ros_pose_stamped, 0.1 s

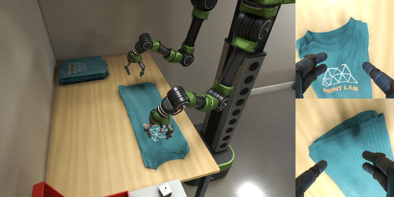R 526 -174 965, 0 0 -100, -94 34 0, 62, tips 0 -40 146, 12 39 147, -12 39 147. L 544 367 963, 0 0 -100, 97 -25 0, 62, tips 0 40 145, 12 -39 147, -12 -39 147. Base. Camera 778 963 1716, -22 -74 -64, -96 28 1
right_pose: {position: {x: 0.5264, y: -0.1738, z: 0.9653}, orientation: {x: -0.574, y: 0.819, z: 0.001, w: 0.001}}
right_gripper: {position: 0.0624}
right_thumb: {thumb_x: 0.0000, thumb_y: -0.0404, thumb_z: 0.1457}
right_index: {index_x: 0.0115, index_y: 0.0391, index_z: 0.1469}
right_middle: {middle_x: -0.0115, middle_y: 0.0391, middle_z: 0.1466}
left_pose: {position: {x: 0.5442, y: 0.3666, z: 0.9633}, orientation: {x: -0.792, y: -0.611, z: 0.003, w: 0.000}}
left_gripper: {position: 0.0625}
left_thumb: {thumb_x: 0.0000, thumb_y: 0.0403, thumb_z: 0.1455}
left_index: {index_x: 0.0115, index_y: -0.0394, index_z: 0.1470}
left_middle: {middle_x: -0.0115, middle_y: -0.0391, middle_z: 0.1468}
base: {forward: 0.0000, left: 0.0000, turn_left: 0.000}

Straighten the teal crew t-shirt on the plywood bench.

right_pose: {position: {x: 0.5267, y: -0.1741, z: 0.9588}, orientation: {x: -0.573, y: 0.819, z: 0.001, w: 0.001}}
right_gripper: {position: 0.0626}
right_thumb: {thumb_x: 0.0000, thumb_y: -0.0406, thumb_z: 0.1457}
right_middle: {middle_x: -0.0115, middle_y: 0.0395, middle_z: 0.1466}
left_pose: {position: {x: 0.5440, y: 0.3663, z: 0.9554}, orientation: {x: -0.792, y: -0.611, z: 0.002, w: 0.000}}
left_thumb: {thumb_x: 0.0000, thumb_y: 0.0405, thumb_z: 0.1455}
left_index: {index_x: 0.0115, index_y: -0.0395, index_z: 0.1469}
left_middle: {middle_x: -0.0115, middle_y: -0.0392, middle_z: 0.1467}
base: {forward: 0.0002, left: 0.0000, turn_left: 0.000}
